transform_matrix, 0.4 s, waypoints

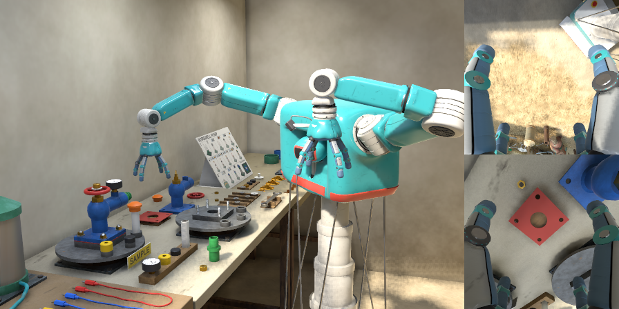R 573 -371 179, 0 0 -100, -71 70 0, 126, tips 0 -72 123, 71 0 123, 0 71 123, -71 0 123. L 305 402 328, 0 0 -100, 0 -100 0, 126, tips 0 73 123, 73 0 123, 0 -73 123, -73 0 123. Base. Camera 986 1475 605, -37 -91 -19, -93 38 -2
right matrix: -0.701 -0.713 0.002 0.573 -0.713 0.701 0.001 -0.371 -0.002 0.000 -1.000 0.179; gripper: 0.126; thumb: 0.000 -0.072 0.123; index: 0.071 0.000 0.123; middle: 0.000 0.071 0.123; ring: -0.071 0.000 0.123
left matrix: 1.000 0.000 -0.001 0.305 0.000 -1.000 0.000 0.402 -0.001 0.000 -1.000 0.328; gripper: 0.126; thumb: 0.000 0.073 0.123; index: 0.073 0.000 0.123; middle: 0.000 -0.073 0.123; ring: -0.073 0.000 0.123
base: 0.000 0.000 0.000

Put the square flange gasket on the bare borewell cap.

right matrix: -0.703 -0.711 -0.001 0.572 -0.711 0.703 0.002 -0.371 -0.001 0.003 -1.000 0.066
